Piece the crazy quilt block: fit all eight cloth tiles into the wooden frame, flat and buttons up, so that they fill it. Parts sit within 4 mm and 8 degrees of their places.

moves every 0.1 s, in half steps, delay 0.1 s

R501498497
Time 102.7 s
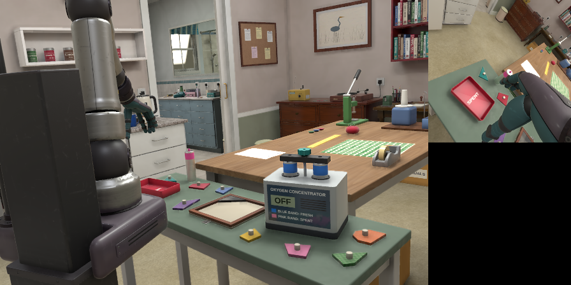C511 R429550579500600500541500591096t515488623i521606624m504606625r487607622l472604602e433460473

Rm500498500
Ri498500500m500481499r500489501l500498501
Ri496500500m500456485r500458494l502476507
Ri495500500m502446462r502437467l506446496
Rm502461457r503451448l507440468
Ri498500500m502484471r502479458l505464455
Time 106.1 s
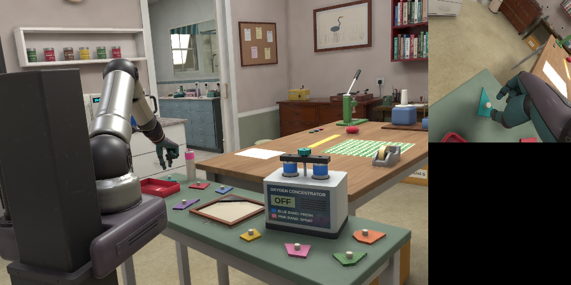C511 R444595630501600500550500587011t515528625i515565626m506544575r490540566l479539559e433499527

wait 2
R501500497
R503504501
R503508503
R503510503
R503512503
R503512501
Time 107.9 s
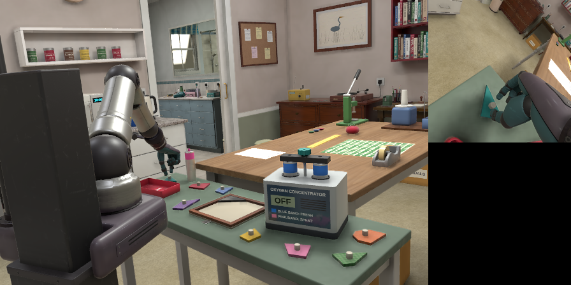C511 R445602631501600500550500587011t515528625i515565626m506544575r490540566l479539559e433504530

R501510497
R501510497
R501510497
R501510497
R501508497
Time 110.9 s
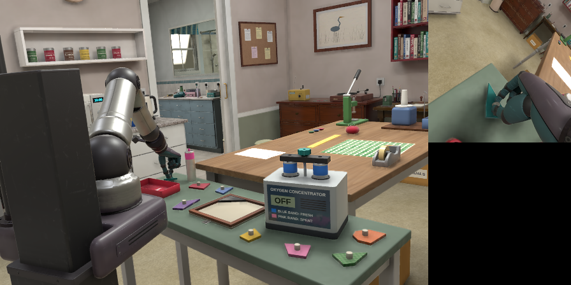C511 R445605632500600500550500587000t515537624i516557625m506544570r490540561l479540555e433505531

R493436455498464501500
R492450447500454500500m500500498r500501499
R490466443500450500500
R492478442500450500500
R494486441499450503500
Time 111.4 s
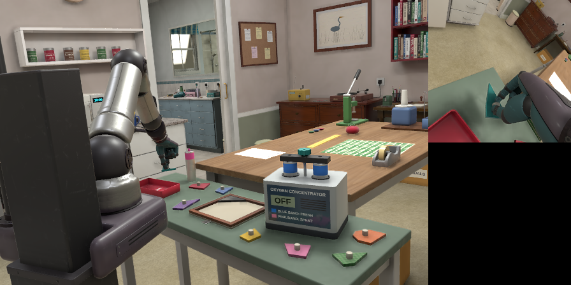C511 R444593624500600500527500596000t515537624i516557626m506544566r490541559l479540554e442492522

R500488439499450503500
R508490438501448502500
R518490437500448500500
R530492434500448500500
R543492433501448502500
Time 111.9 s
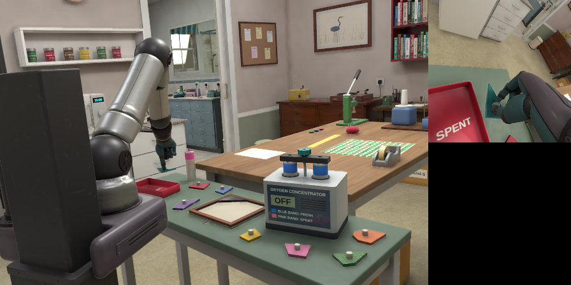C511 R444591611500600500491500600000t515537624i516557626m506544566r490541559l479540554e463488513

R555492430501450502500
R565492428501450502500
R575492426501450502500
R584494424499448503500e632582414
R597496423499448503500e619588413
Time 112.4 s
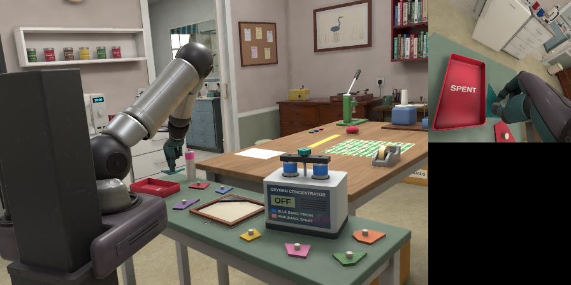C511 R455590597501600500456500590000t515537624i516557626m506544566r490541559l479540554e491496499

R605498421498448501500e600588415
R611498419500448500500
R609500420500448500500
R606500419500450500500
R600502419498450501500
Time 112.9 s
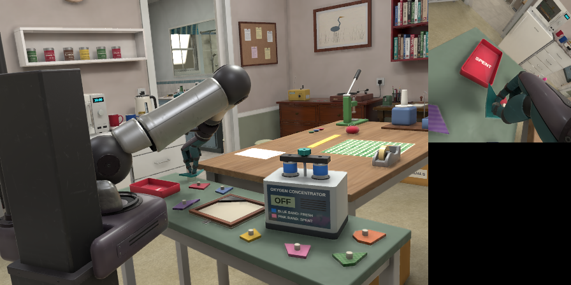C511 R476589581501600500426500567000t515537624i516557626m506544566r490541559l479540554e512512482

R594502420498448501500
R587504420498448501500
R584504422498448501500
R577506422498448501500e514532477
R571506423498448501500e512530482
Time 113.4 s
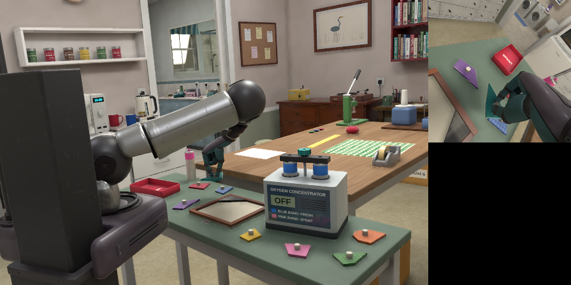C511 R496590565500600500407500536000t515537624i516557626m506544566r490541559l479540554e518521472

R565506424497450499500
R560508423497450499500
R556508423497450499500
R551510423497448499500
R550512424499448498500
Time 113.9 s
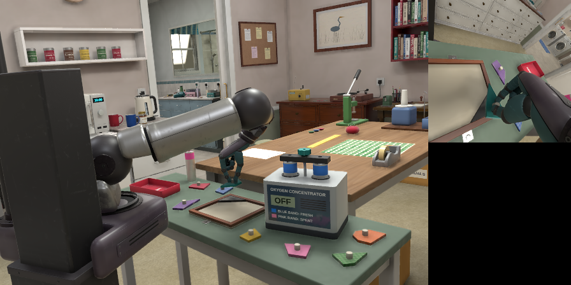C511 R511591549500600500400500500000t515537624i516557626m506544566r490541559l479540554e520525468

R548514425499448498500
R547518427500452500500e504510485
R542524436498456501500e504518485
R534532448497464499500
R523532464497474499500
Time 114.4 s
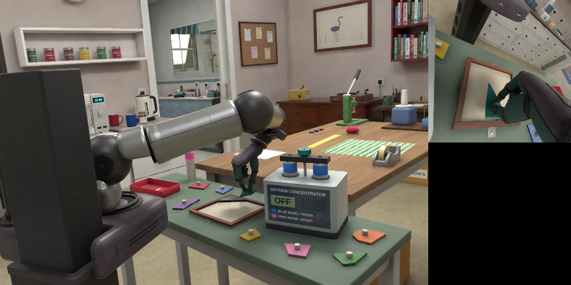C511 R520594535500600501405500468000t515537624i516557626m506544566r490541559l479540554e521527464

R512524477
hold
hold
hold
hold
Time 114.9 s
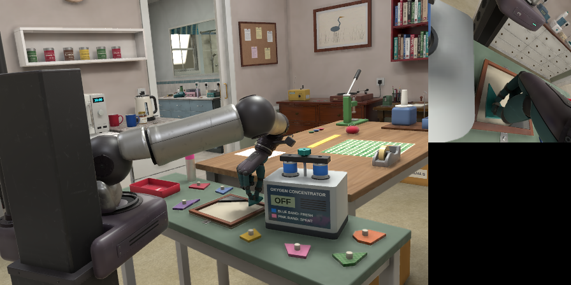C511 R524599529500600499411500455000t515537624i516557626m506544566r490541559l479540554e521529464

hold
R498498501
R496498502
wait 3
R499510498502512499500
R499518498502522499500
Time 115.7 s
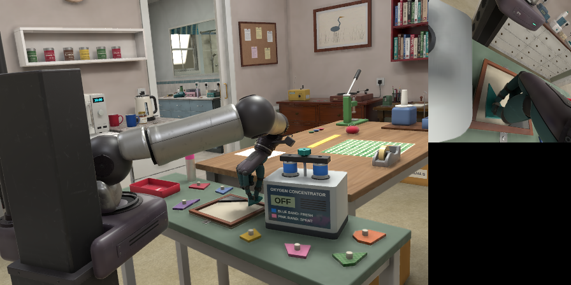C511 R524599530500600499411500455000t515537624i516557626m506544566r490541559l479540554e521529464

R498522496500522500500
R499518498
R497516499
R500514500
R504510498
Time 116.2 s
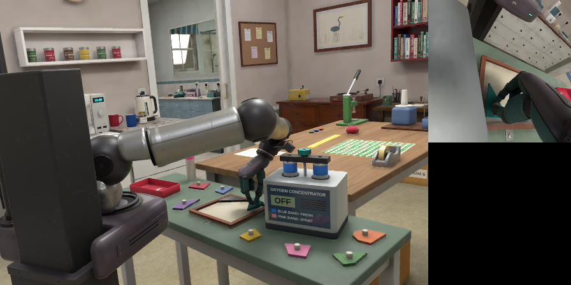C511 R524603529500600499406500465000t515537624i516557626m506544566r490541559l479540554e522531462

R508504499i501494498
R508500499
R506498499
R504500498
R500502500
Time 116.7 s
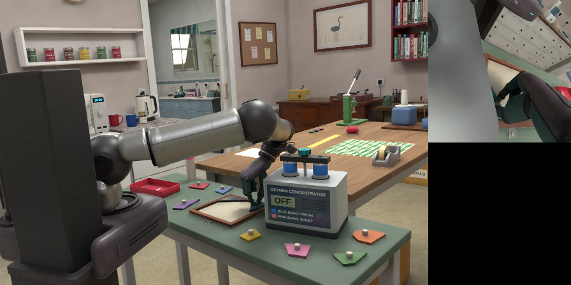C511 R526604529500600499406500465000t515537624i516556626m506544566r490541559l479540554e522532463

hold
R497502499
hold
hold
hold
